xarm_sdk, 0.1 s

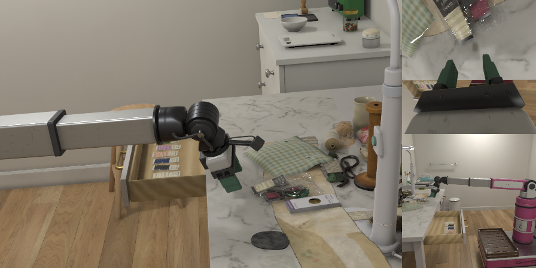R 947 -97 153, 33 25 -91, -10 -95 -29, 53. Camera 907 -1553 856, -2 93 -37, 100 -1 -8
arm.set_servo_cartesian([947.4, -96.5, 152.8, -162.2, -16.8, -11.3])
arm.set_gripper_position(479)

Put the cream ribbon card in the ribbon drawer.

arm.set_servo_cartesian([951.4, -96.9, 143.7, -173.4, -11.6, 2.0])
arm.set_gripper_position(443)
